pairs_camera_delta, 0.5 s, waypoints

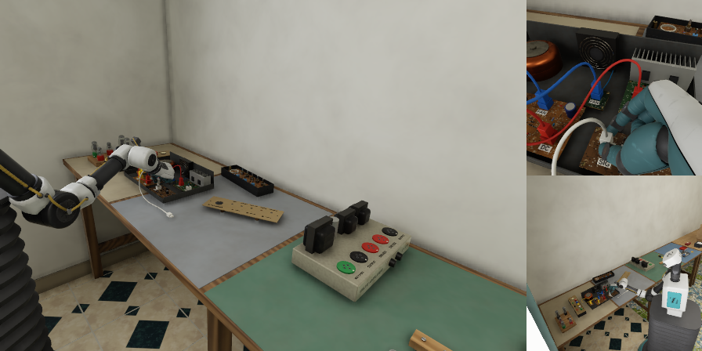R -433 20 1199, -45 59 67, 71 -22 67, 0, tips 16 36 125, 17 57 126, 7 45 63, -10 43 56, -22 42 51. Base. Camera 522, 5 -93 -35

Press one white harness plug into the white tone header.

position x=+0 y=+6 z=+2 rotation rx=-0.3 ry=+0.0 rz=-1.5 grip=-1 thumb thumb_x=+2 thumb_y=+15 thumb_z=-5 index index_x=+2 index_y=-15 index_z=-6 middle middle_x=+0 middle_y=+0 middle_z=+0 ring ring_x=+0 ring_y=+0 ring_z=+0 little little_x=+1 little_y=+0 little_z=+0 | base forward=+0 left=+0 turn_left=+0.0
